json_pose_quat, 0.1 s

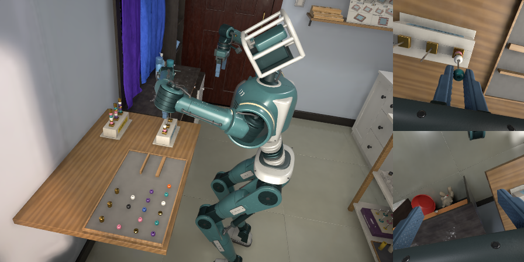R 302 -291 300, 0 0 -100, 0 100 0, 110. L 458 62 166, -1 1 -100, -19 98 1, 16. Base. Camera -13 1121 883, 23 -79 -57, -94 -34 10
{"right": {"position": [0.302, -0.291, 0.300], "rotation": [0.002, 0.000, -1.000, -0.002], "gripper": 0.110}, "left": {"position": [0.458, 0.062, 0.166], "rotation": [0.005, 0.093, -0.996, -0.003], "gripper": 0.016}, "base": [0.000, 0.000, 0.000]}

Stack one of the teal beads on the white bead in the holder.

{"left": {"position": [0.458, 0.062, 0.154], "rotation": [0.004, 0.093, -0.996, -0.003], "gripper": 0.012}}
